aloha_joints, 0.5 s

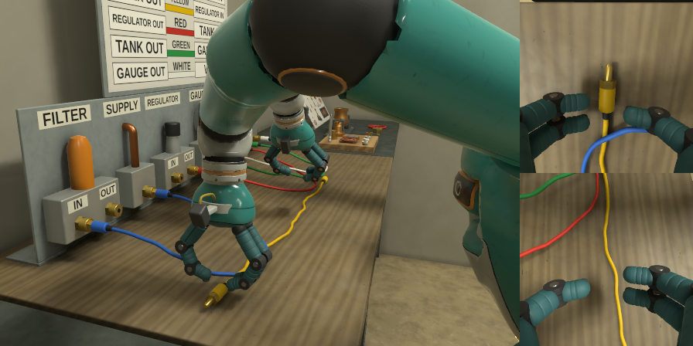R joints 147 45 -110 102 -69 94 79, 472 -138 80, -2 -49 -87, -100 6 -1, 30, tips 0 -24 130, 12 23 131, -12 23 130. L joints 136 76 -109 113 -79 75 58, 486 240 19, 0 11 -99, 100 -4 -1, 30, tips 0 24 129, 12 -23 130, -12 -23 130. Torso joints 339. Base. Camera 262 727 325, 31 -91 -26, -94 -33 1
[2.370, 1.324, -1.898, 1.976, -1.384, 1.308, 1.010, 0.24, 0.000, 0.024, 0.129, 0.012, -0.023, 0.130, -0.012, -0.023, 0.130, 2.566, 0.792, -1.923, 1.774, -1.209, 1.638, 1.381, 0.24, 0.000, -0.024, 0.130, 0.012, 0.023, 0.131, -0.012, 0.023, 0.130, 0.339, 0.000, 0.000, 0.000]

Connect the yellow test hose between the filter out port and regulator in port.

[2.330, 1.311, -1.907, 1.975, -1.419, 1.275, 1.021, 0.24, 0.000, 0.024, 0.129, 0.012, -0.024, 0.130, -0.012, -0.023, 0.130, 2.566, 0.791, -1.924, 1.774, -1.208, 1.638, 1.381, 0.24, 0.000, -0.024, 0.130, 0.012, 0.024, 0.130, -0.012, 0.023, 0.130, 0.339, 0.000, 0.000, 0.000]
